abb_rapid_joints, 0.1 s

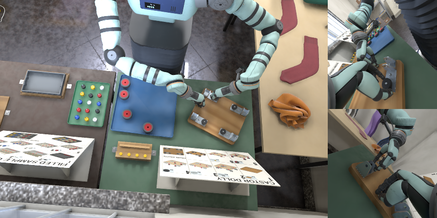R joints 70 4 -72 72 63 -38 14, 425 244 26, 7 26 -96, 20 94 27, 0, tips 8 36 100, 18 38 104, 1 42 104. L joints 6 67 -7 112 113 -75 -30, 384 327 37, -1 1 -100, -37 93 1, 17, tips 13 -18 104, 13 -60 105, 5 -36 62. Torso joints 208. Base. Camera 841 56 1065, -33 2 -94, -13 99 6
T_ROB_R: MoveAbsJ [69.8,3.8,-72.0,71.7,63.3,-37.8,13.6], vmax, fine, tool0;
T_ROB_R: g_MoveTo 0.0;
T_ROB_R: Set_thumb [8.2,36.1,100.4];
T_ROB_R: Set_index [17.7,37.9,103.7];
T_ROB_R: Set_middle [1.5,41.9,104.3];
T_ROB_L: MoveAbsJ [5.8,66.7,-7.1,111.8,112.5,-75.1,-29.8], vmax, fine, tool0;
T_ROB_L: g_MoveTo 17.1;
T_ROB_L: Set_thumb [12.9,-18.5,104.2];
T_ROB_L: Set_index [12.7,-60.2,104.8];
T_ROB_L: Set_middle [5.1,-36.1,62.2];
Set_torso [207.7];
Set_base [0.0,0.0,0.0];

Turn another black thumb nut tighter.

T_ROB_R: MoveAbsJ [69.4,3.1,-72.9,69.7,64.4,-36.9,11.9], vmax, fine, tool0;
T_ROB_R: Set_thumb [8.3,35.2,99.9];
T_ROB_R: Set_index [17.8,38.6,104.0];
T_ROB_R: Set_middle [1.5,41.0,106.2];
T_ROB_L: MoveAbsJ [2.4,66.2,-4.9,114.5,106.1,-69.3,-22.4], vmax, fine, tool0;
T_ROB_L: g_MoveTo 16.9;
T_ROB_L: Set_thumb [12.7,-18.4,104.2];
T_ROB_L: Set_index [12.6,-59.8,104.8];
T_ROB_L: Set_middle [4.7,-36.4,61.9];
Set_base [-0.1,0.0,0.0];
